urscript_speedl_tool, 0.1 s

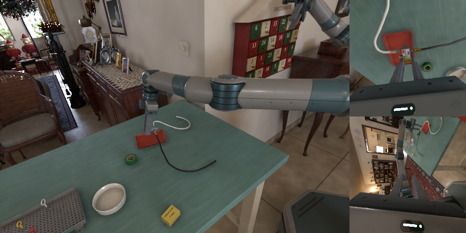R 531 117 943, -58 39 -72, 28 92 28, 30. L -180 502 723, -24 97 -8, 30 0 -95, 24. Camera 580, -5 51 86, 100 9 0

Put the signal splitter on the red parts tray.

speedl(in_tool([0.000, 0.000, 0.000, 0.00, 0.00, 0.00]), a=5) # right
rq_move(195) # right
speedl(in_tool([0.012, 0.002, 0.070, 0.00, 0.00, 0.00]), a=5) # left
rq_move(253) # left
